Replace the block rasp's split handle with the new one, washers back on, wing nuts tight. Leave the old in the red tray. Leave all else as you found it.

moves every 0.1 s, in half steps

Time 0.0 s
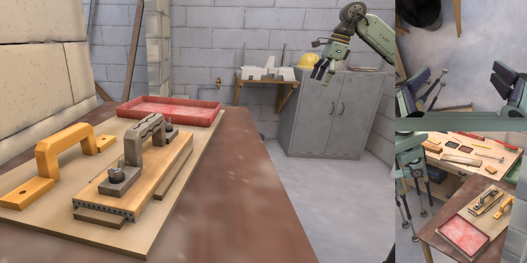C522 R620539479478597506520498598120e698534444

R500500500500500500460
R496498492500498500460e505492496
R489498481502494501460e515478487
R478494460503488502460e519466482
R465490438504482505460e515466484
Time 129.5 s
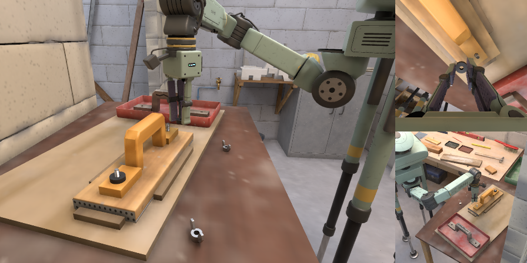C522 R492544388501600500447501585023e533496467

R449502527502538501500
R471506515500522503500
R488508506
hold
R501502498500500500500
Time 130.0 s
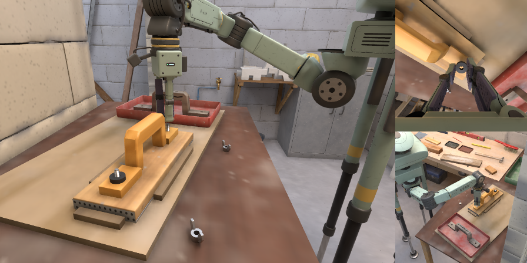C522 R484545392500600500464500593023e534496467

hold
R500500500
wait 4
R502502501
R502506501
R502508501
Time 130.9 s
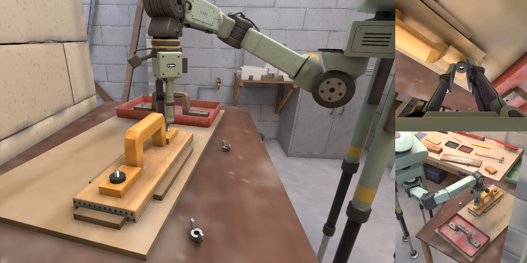C522 R485545392500600500464500593023e534496468

R500510500
R500512500
R500512500
R500510500
R500510500
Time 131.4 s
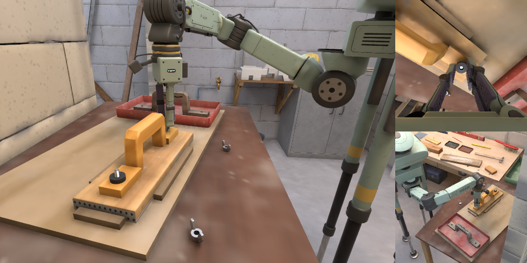C522 R485548392500600500464500593023e533497468

R500512500
R500512500
R500512500
R500510500
R500510500
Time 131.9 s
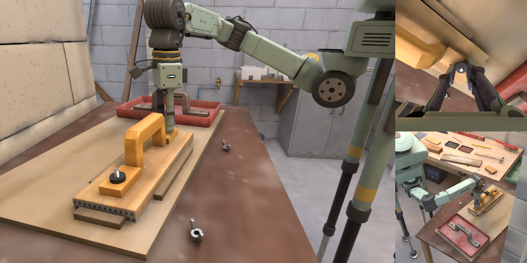C522 R485551392500600500464500593023e533498469

R500508500
hold
hold
hold
R500500500500500500510
hold
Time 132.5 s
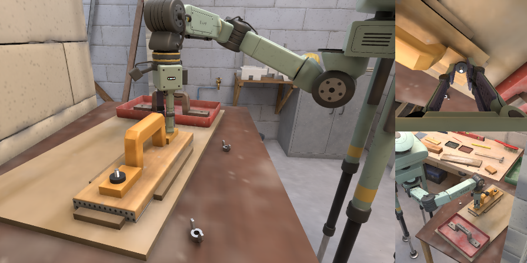C522 R485552392500600500464500593025e533499469

hold
hold
hold
hold
R500496500
R501490498
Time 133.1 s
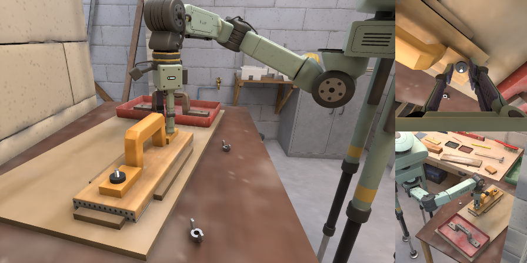C522 R485552392500600500464500593033e533498469

R506476499500494500500
R516462499500482500500
R530456500500462500500
R547460498500444500500
R558468499503430500500e505508516
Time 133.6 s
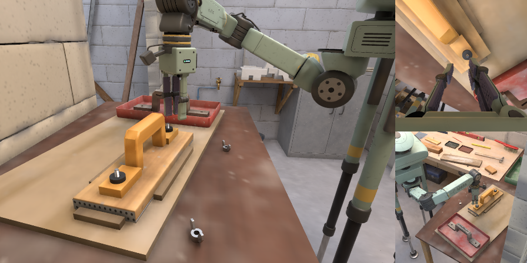C522 R492542392499600500436500577033e535496470

R564480499501420498500e503518520
R564496499501418498500
R565506497501418498500
R567516498501418498500
R567526498500416497500
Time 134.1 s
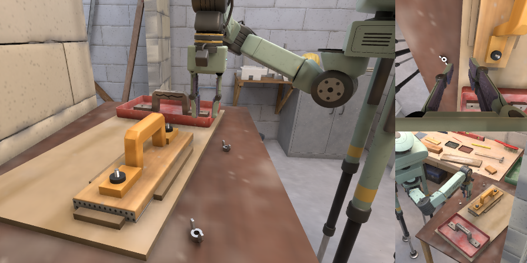C522 R510543392499600501401499512033e535502475

R562536498498422499500
R557546498500428500500e505518516
R550548498501438498500e506510515
R536542500501458498500
R521534499500474497500
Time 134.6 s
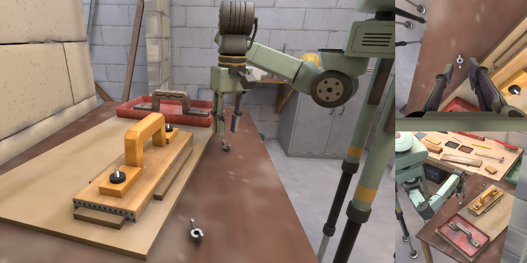C522 R522554391499600500409499460033e535508479

R507522500
hold
R500502500500500500500
hold
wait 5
R500508500
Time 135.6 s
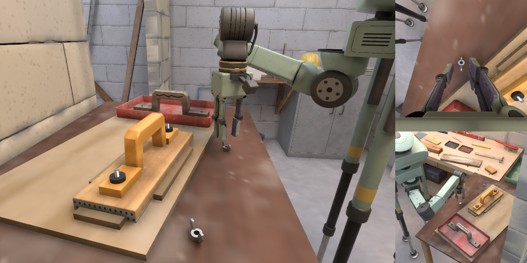C522 R523556391500600500410500457033e535510479

R500516500500502500500
R500524500
R500528500
R500528500
R500526500
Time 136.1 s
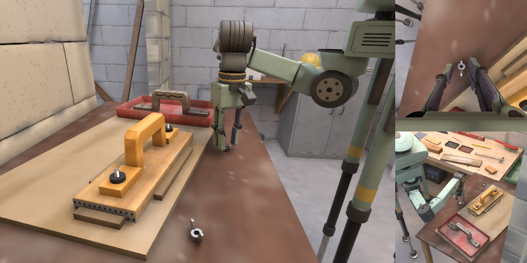C522 R523563391500600500409500458033e534513480

R500516500
R499508502
R499504502
R500502500
hold
R500500500500500500467
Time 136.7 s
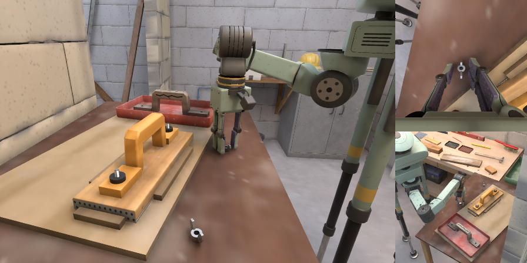C522 R523564391500600500409500458033e534514480

R500500500
hold
hold
hold
hold
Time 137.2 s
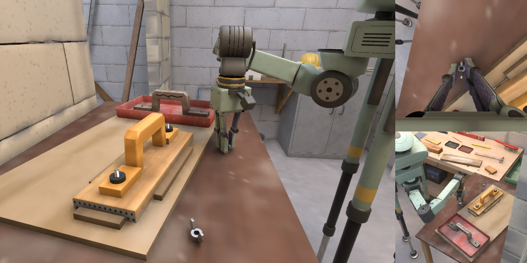C522 R523564391500600500409500458015e534514480

hold
hold
hold
hold
R500492500
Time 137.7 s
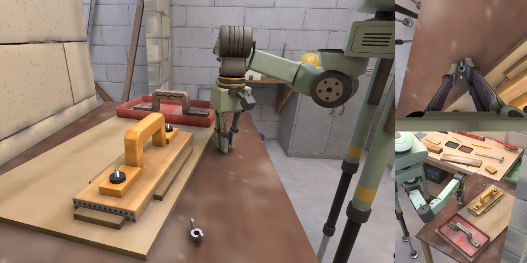C522 R523564391500600500409500458014e534514480

R497484500
R487468500500498500500
R474454500500494500500
R453444502500486500500
R432440503500480500500e499466482
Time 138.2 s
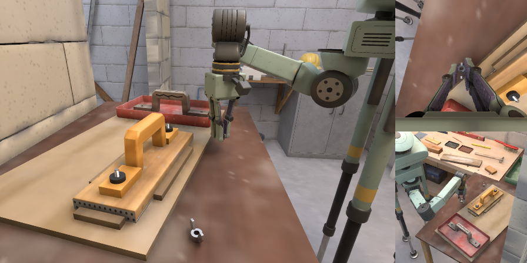C522 R517555392500600500411500453014e534511479

R413442501500476500500e498456476
R405450502502474501500e490470470
R401462504500472503500e481492465
R402476503500474503500
R422492503500478503500
